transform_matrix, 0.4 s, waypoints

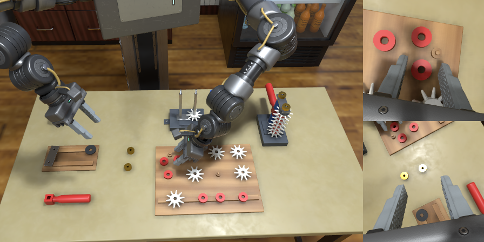R 485 -262 999, 25 43 -87, 87 -50 0, 47. L 528 -23 799, -16 -47 -87, -95 32 0, 43. Base. Camera 1020 -176 1672, -57 19 -80, 29 96 2
right matrix: 0.432 0.868 0.246 0.485 0.752 -0.497 0.433 -0.262 0.498 -0.002 -0.867 0.999; gripper: 0.047
left matrix: -0.276 -0.947 -0.163 0.528 -0.821 0.321 -0.473 -0.023 0.500 0.003 -0.866 0.799; gripper: 0.043
base: 0.000 0.000 0.000

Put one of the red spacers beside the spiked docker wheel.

left matrix: -0.276 -0.948 -0.161 0.528 -0.821 0.320 -0.473 -0.024 0.500 0.002 -0.866 0.784
